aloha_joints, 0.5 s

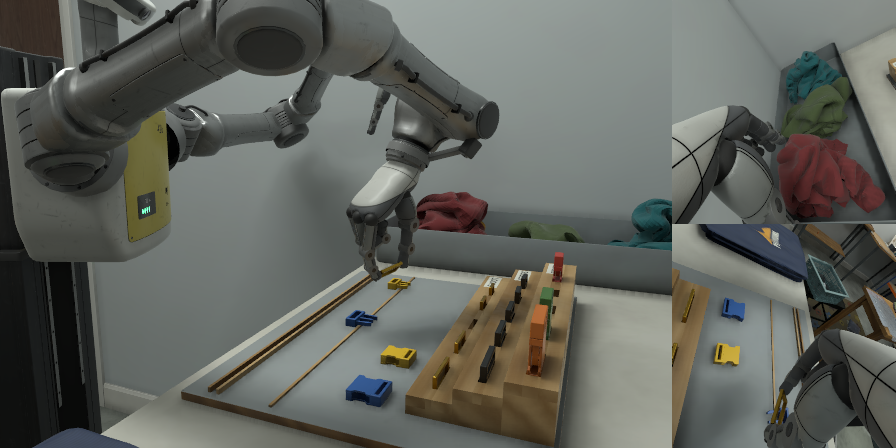R joints 103 56 -106 91 -60 96 9, 540 -205 113, 10 15 -98, -80 -58 -17, 23, tips 14 21 134, 16 73 135, 7 48 68, -11 46 60. L joints 61 73 -22 124 75 -100 56, 591 325 293, 0 0 -100, -100 0 0, 104, tips 9 10 133, 25 -112 135, 6 -113 135, -11 -113 131. Torso joints 591. Base. Camera 490 -986 329, -3 98 -19, 100 3 0
[1.062, 1.274, -0.392, 2.158, 1.310, -1.751, 0.974, 1.00, 0.009, 0.010, 0.133, 0.025, -0.112, 0.135, 0.006, -0.113, 0.135, -0.011, -0.113, 0.131, 1.806, 0.971, -1.849, 1.585, -1.049, 1.669, 0.153, 0.23, 0.014, 0.021, 0.134, 0.016, 0.073, 0.135, 0.007, 0.048, 0.068, -0.011, 0.046, 0.060, 0.591, 0.000, 0.000, 0.000]

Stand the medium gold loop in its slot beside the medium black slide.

[1.062, 1.274, -0.391, 2.158, 1.311, -1.751, 0.974, 1.00, 0.009, 0.010, 0.133, 0.025, -0.112, 0.135, 0.006, -0.113, 0.135, -0.011, -0.113, 0.131, 1.916, 0.686, -2.039, 1.558, -1.601, 1.638, 0.305, 0.08, 0.014, 0.033, 0.132, 0.017, 0.062, 0.132, 0.007, 0.049, 0.068, -0.011, 0.047, 0.060, 0.591, 0.000, 0.000, 0.000]
